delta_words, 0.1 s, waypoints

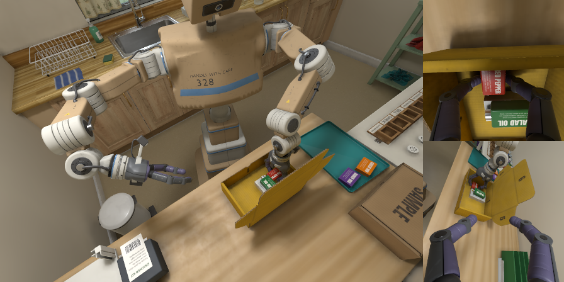R -132 465 236, 86 50 6, 41 -63 -66, 56, tips 0 -37 146, 0 36 147. L 179 738 357, 0 100 0, 53 0 -85, 37, tips 0 27 146, 0 -27 146. Base. Camera 1609, -9 80 60, 99 12 0

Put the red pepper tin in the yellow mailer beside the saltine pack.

R right 0 open 1t500499500i500500500 L right 0 tipaway 0 open 13t500508500i500493500 B500500500
